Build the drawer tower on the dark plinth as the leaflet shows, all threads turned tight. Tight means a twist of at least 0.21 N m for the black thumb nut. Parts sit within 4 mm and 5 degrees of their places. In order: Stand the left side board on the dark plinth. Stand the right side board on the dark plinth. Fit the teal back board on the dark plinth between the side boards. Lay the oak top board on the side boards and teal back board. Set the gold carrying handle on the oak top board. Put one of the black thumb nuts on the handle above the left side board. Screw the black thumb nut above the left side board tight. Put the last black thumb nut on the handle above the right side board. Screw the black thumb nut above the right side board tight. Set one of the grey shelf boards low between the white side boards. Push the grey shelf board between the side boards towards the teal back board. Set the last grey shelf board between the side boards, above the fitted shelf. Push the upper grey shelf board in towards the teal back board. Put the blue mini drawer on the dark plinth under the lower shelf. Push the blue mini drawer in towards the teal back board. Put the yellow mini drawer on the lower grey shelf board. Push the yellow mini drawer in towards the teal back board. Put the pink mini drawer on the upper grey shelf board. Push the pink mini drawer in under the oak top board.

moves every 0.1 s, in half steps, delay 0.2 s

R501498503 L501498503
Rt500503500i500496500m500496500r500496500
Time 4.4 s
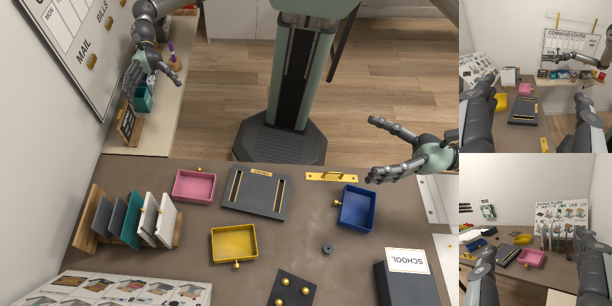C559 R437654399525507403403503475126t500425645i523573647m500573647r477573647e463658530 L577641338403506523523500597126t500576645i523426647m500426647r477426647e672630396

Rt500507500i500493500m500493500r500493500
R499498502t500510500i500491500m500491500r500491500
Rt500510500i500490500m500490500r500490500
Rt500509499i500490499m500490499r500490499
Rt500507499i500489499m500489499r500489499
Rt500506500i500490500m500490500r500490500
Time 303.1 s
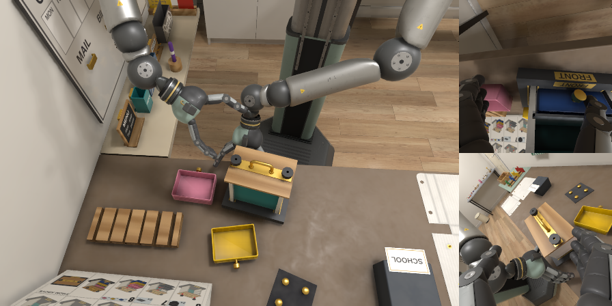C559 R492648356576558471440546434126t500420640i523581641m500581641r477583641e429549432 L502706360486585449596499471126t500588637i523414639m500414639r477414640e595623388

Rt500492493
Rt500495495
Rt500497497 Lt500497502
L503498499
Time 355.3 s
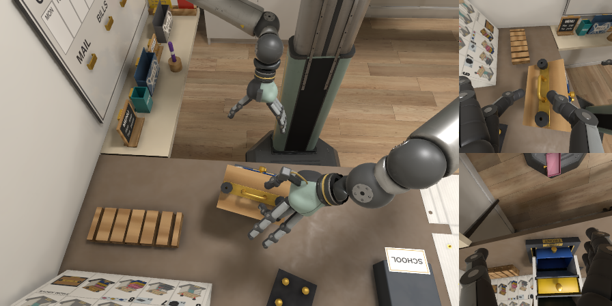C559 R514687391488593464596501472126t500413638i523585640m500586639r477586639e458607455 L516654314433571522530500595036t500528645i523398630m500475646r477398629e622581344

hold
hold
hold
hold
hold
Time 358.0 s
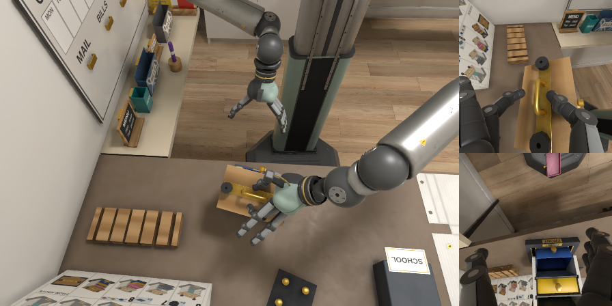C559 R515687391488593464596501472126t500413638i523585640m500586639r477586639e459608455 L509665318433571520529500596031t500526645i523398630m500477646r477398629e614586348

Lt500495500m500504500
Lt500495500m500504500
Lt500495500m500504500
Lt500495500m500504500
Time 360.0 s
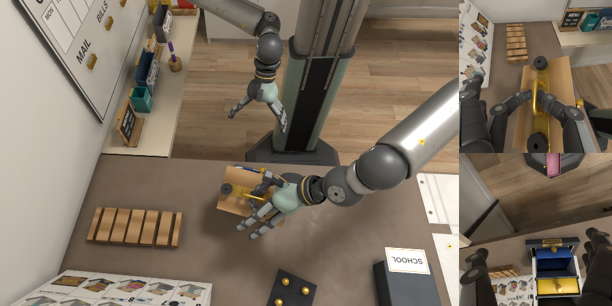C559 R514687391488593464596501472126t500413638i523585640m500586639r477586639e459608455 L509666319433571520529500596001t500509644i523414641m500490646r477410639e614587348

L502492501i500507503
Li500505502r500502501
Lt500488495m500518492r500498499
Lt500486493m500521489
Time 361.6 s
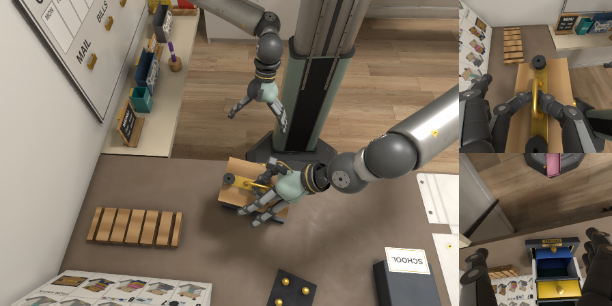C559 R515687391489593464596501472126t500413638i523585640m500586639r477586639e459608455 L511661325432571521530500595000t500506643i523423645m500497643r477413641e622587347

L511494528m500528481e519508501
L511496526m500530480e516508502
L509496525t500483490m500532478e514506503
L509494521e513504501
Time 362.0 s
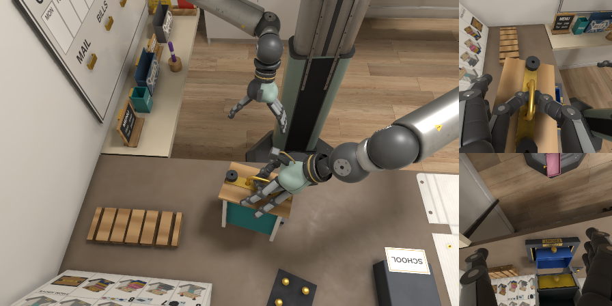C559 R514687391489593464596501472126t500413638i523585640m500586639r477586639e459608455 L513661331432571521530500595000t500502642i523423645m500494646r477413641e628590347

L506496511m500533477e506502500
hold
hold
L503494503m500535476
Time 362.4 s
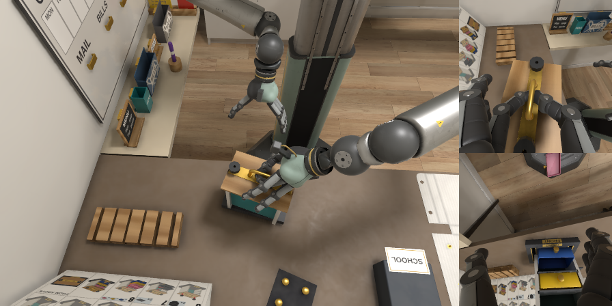C559 R515687391488593464596501472126t500413638i523585640m500586639r477586639e459608455 L514661333432570521530500595000t500502642i523423645m500493647r477413641e629591347

hold
Lt500482490
hold
hold
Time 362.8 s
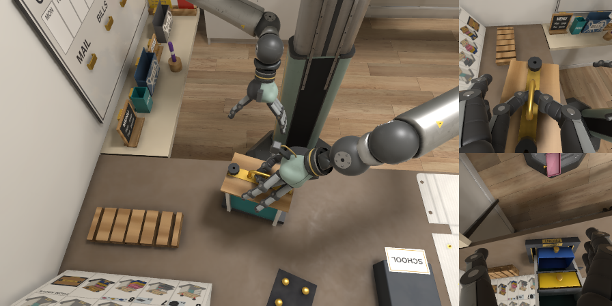C559 R514687391488593464596501472126t500413638i523585640m500586639r477586639e459608455 L514661333432570521530500595000t500502642i523423645m500493647r477413641e629591347

Lt500482489
hold
hold
hold
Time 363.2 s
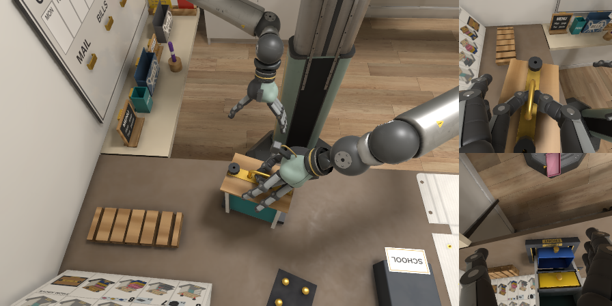C559 R514687391489593464596501472126t500413638i523585640m500586639r477586639e459608455 L514661333432570521530500595000t500502642i523423645m500492647r477413641e629591347

L503496503
L503498503
hold
hold
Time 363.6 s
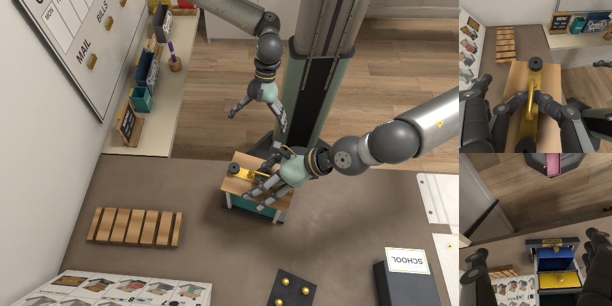C559 R514687391488593464596501472126t500413638i523585640m500586639r477586639e459608455 L514662333432570521530500595000t500502642i523423645m500492647r477413641e629591347

hold
hold
hold
hold
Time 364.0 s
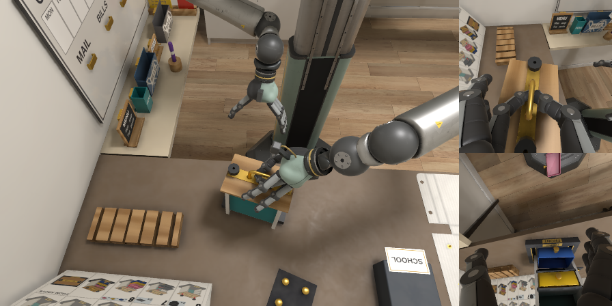C559 R514687391489593464596501472126t500413638i523585640m500586639r477586639e459608455 L513662333432570521530500595000t500502642i523423645m500492647r477413641e629591347

hold
hold
hold
hold
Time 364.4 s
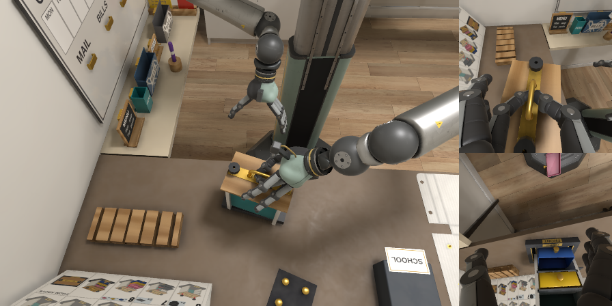C559 R514687391488593464596501472126t500413638i523585640m500586639r477586639e459608455 L513662333432570521530500595000t500502642i523423645m500492647r477413641e629591347

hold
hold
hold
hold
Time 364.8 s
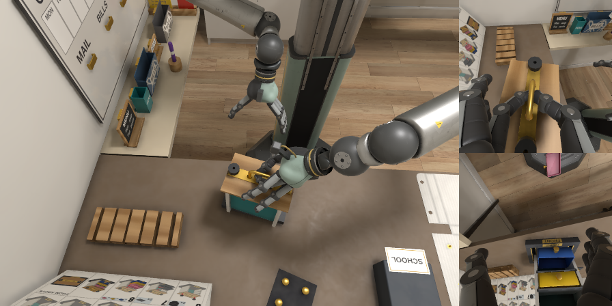C559 R514687391488593464596501472126t500413638i523585640m500586639r477586639e459608455 L513662333432570521530500595000t500502642i523423645m500492647r477413641e629591347

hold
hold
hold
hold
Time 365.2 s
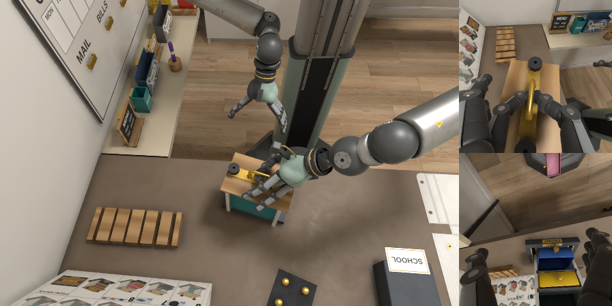C559 R514687391488593464596501472126t500413638i523585640m500586639r477586639e459608455 L513662333432570521530500595000t500502642i523423645m500492647r477413641e629591347

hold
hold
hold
R503498499497500501500t500501501
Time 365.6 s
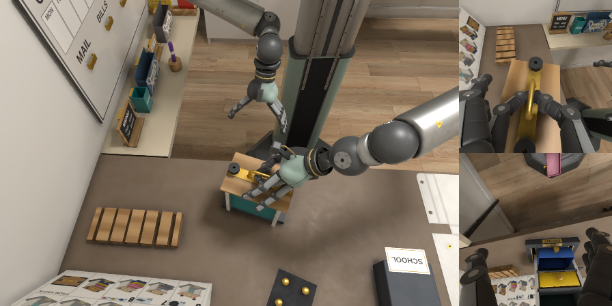C559 R514687391488593464596501472126t500413638i523585640m500586639r477586639e459608455 L513662333432570521530500595000t500502642i523423645m500492647r477413641e629591347

R507504481490502503500t500505503i500496503m500496503r500496503
R514512460483502506500t500503502i500499501m500499501r500499501
R518518445476502508500t500511506i500494503m500494503r500494503
R519522436473502509500t500502501i500497501m500498501r500497501
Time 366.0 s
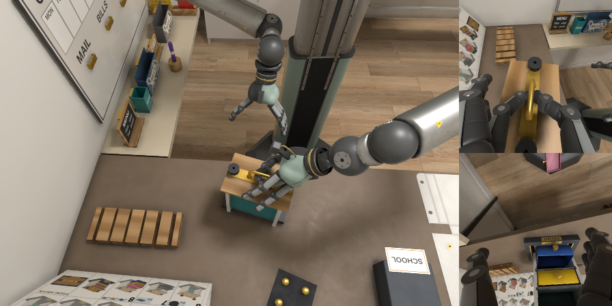C559 R515689386486590458596501471126t500415639i523584641m500584641r477584641e463612456 L513662333432571521530500595000t500502642i523423645m500492647r477413641e629591347

R517524434471504508500t500505502i500496502m500497502r500496502
R517522434471504508500t500511504i500494503m500494503r500494503
R519520436473504509500t500498499i500501500m500499500r500500501
R516518444476502508500t500501501i500500501m500498501r500501500
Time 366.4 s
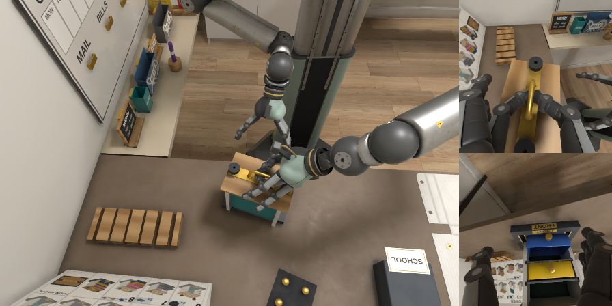C559 R519694371480578441595501468126t500422643i523579643m500580643r477579643e474621454 L514662333432570521530500595000t500502642i523423645m500492647r477413641e629591347

R513514456481502505500t500493497i500503499m500503499r500503499
R510510469485502505500
R506504485
Re495502490
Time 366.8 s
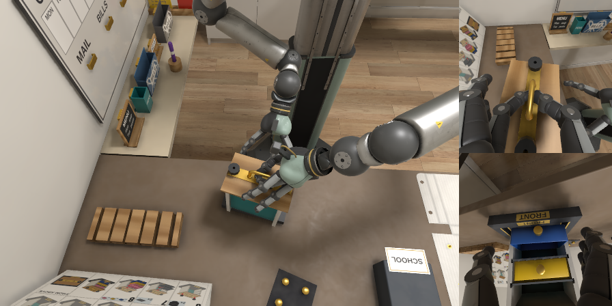C559 R521698360475567430594500466126t500419642i523580643m500581643r477581643e482627450 L514662333432570521530500595000t500502642i523423645m500492647r477413641e629591347

R501498503
hold
hold
R504498501498500499500
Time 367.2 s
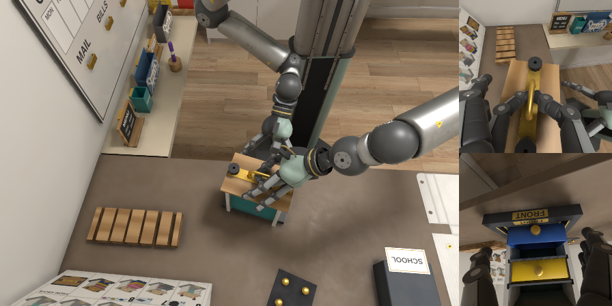C559 R521698359474567430594500466126t500418641i523581643m500581643r477581643e482628449 L513662333432570521530500595000t500502642i523423645m500492647r477413641e629591347

hold
hold
hold
hold
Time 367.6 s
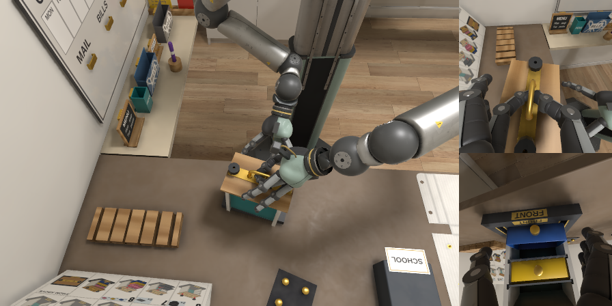C559 R521698359475566429594500466126t500417641i523581643m500581643r477581643e482628449 L513662333432570521530500595000t500502642i523423645m500492647r477413641e629591347

R494510487502502501500
R489522474
R488524470502504501500
R491520475
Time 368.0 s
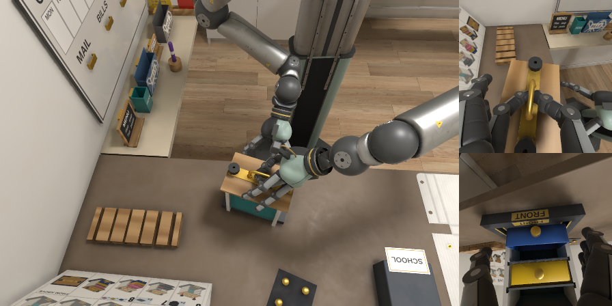C559 R520700356474567430594500465126t500417641i523581643m500581643r477581643e482628447 L514662333432570521530500595000t500502642i523423645m500492647r477413641e629591347

R496510488
hold
hold
hold
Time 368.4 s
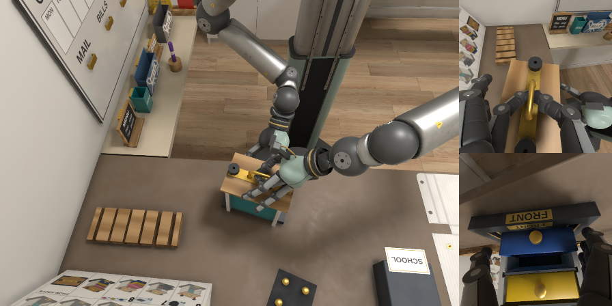C559 R518703353473567431593501464126t500417641i523581643m500581643r477581643e483629445 L513662333432570521530500595000t500502642i523423645m500492647r477413641e629591347

R502498501
R503498499499502502500t500504503i500496502m500496502r500496502
R504496500t500508504i500492504m500493504r500492504
Rt500511504i500489504m500490504r500489504
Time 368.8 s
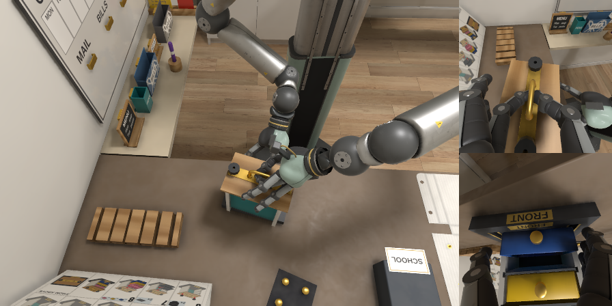C559 R518703352472567431593501463126t500418641i523580643m500581643r477580643e483630444 L513662333432570521530500595000t500502642i523423645m500492647r477413641e629591347

Rt500512502i500488502m500489502r500489502
Rt500507501i500494501m500490501r500494501
Rt500501500i500496500m500498500r500501500
Rt500499501i500497502m500497502r500496502
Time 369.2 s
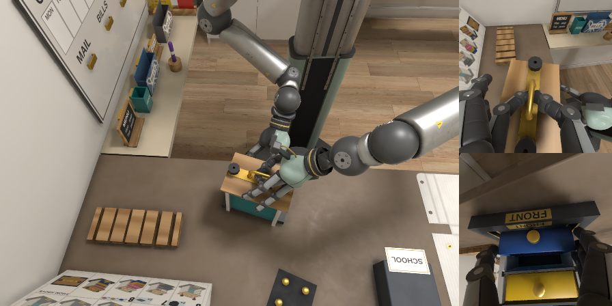C559 R519703352472567431593501463123t500428645i523569647m500570646r477569647e484630444 L514662333432570521530500595000t500502642i523423645m500492647r477413641e629591347

Rt500511505i500491503m500491504r500490503
Rt500523506i500487503m500486504r500484503
Rm500488503r500486503
Rt500528506i500486501m500484501r500482501
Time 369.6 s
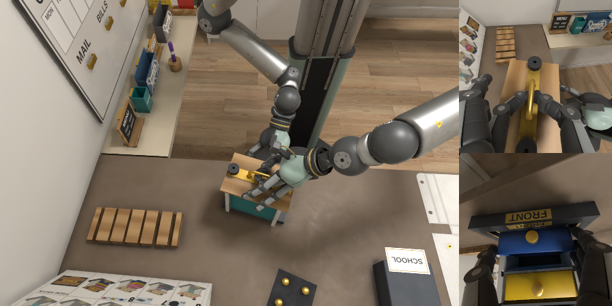C559 R519703352472567431593501463123t500427645i523566648m500568648r477568648e484630444 L513662333432570521530500595000t500502642i523423645m500492647r477413641e629591347

Ri500486501
R499500502m500484502r500482502
R497500501500498500500
R497498503 L503494503499498502500
